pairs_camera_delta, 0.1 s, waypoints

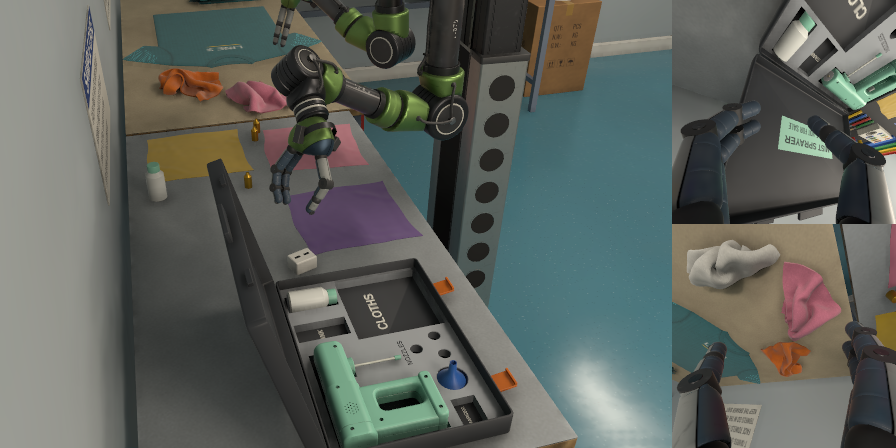R -155 -591 2032, -24 65 72, -15 71 -69, 126, tips 0 -75 146, 12 74 147, -12 74 147. L -70 -43 1219, -24 96 14, 76 27 -59, 52, tips 0 35 145, 12 -34 147, -12 -34 146. Base. Camera 884, 0 -83 -56

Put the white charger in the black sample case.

R: position x=+0 y=+0 z=+0 rotation rx=-0.1 ry=+0.1 rz=+0.3 | L: position x=+1 y=+24 z=+64 rotation rx=+8.5 ry=+8.4 rz=-1.7 grip=+1 thumb thumb_x=+0 thumb_y=+1 thumb_z=+0 index index_x=+0 index_y=-1 index_z=+0 middle middle_x=+0 middle_y=+0 middle_z=+1
